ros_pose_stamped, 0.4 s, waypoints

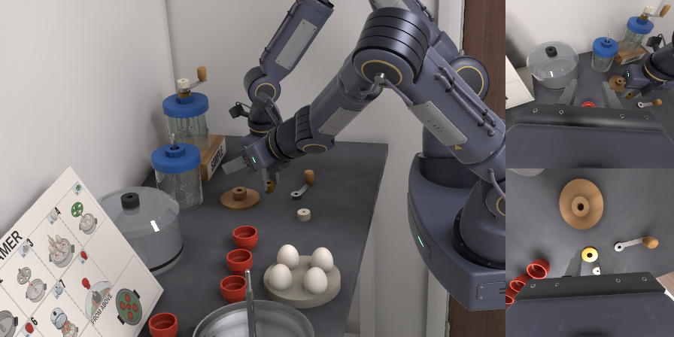R 453 -222 71, 0 0 -100, -68 -73 0, 29. L 511 -71 201, 63 -57 -53, -67 -74 0, 46. Base. Camera 479 1388 951, 0 -89 -47, -100 3 -7
right_pose: {position: {x: 0.4531, y: -0.2219, z: 0.0710}, orientation: {x: -0.930, y: 0.368, z: 0.001, w: 0.001}}
right_gripper: {position: 0.0289}
left_pose: {position: {x: 0.5107, y: -0.0711, z: 0.2013}, orientation: {x: 0.817, y: -0.313, z: 0.453, w: 0.173}}
left_gripper: {position: 0.0464}
base: {forward: 0.0000, left: 0.0000, turn_left: 0.000}

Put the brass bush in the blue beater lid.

right_pose: {position: {x: 0.5553, y: -0.2529, z: 0.1681}, orientation: {x: -0.981, y: 0.192, z: 0.001, w: 0.001}}
right_gripper: {position: 0.0004}
left_pose: {position: {x: 0.5110, y: -0.0711, z: 0.2012}, orientation: {x: 0.817, y: -0.313, z: 0.453, w: 0.173}}
